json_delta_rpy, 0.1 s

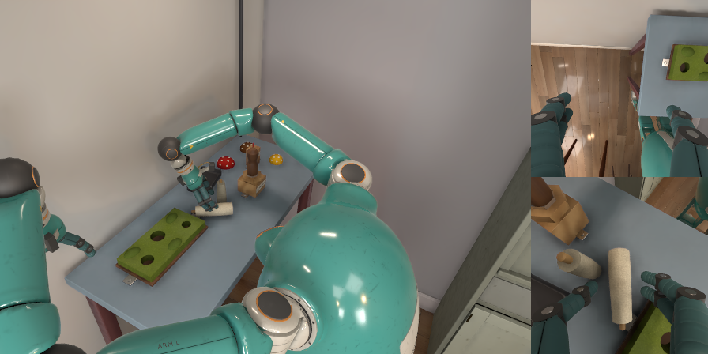R 463 -181 73, -37 -30 -88, -62 78 -1, 59, tips 0 -39 146, 12 37 147, -12 37 147. L 432 349 280, 1 0 -100, 0 -100 0, 126, tips 0 75 145, 12 -74 147, -12 -74 147. Base. Camera -100 548 865, 36 -71 -61, -88 -48 5

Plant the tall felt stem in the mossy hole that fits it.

{"right": {"position": {"x": -0.5, "y": 0.3, "z": -4.6}, "grip": 0.46, "thumb": {"thumb_x": 0.0, "thumb_y": 2.5, "thumb_z": 0.0}, "index": {"index_x": 0.0, "index_y": -2.6, "index_z": 0.0}, "middle": {"middle_x": 0.0, "middle_y": -2.0, "middle_z": -0.1}}}
